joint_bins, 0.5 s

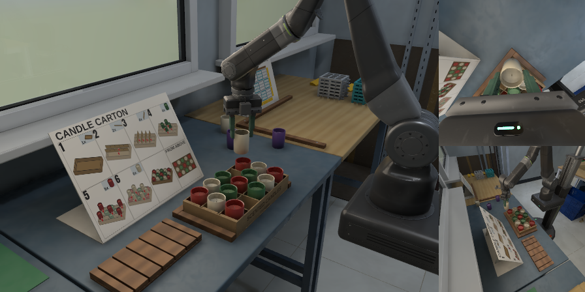R joints -8 38 90 -1 53 52, 546 -1 151, 0 -1 -100, -69 -72 1, 49. Torso joints 482. Base. Camera -53 966 625, 53 -74 -41, -81 -58 1

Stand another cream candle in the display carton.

94 124 138 128 122 162 94 128 128 128 128
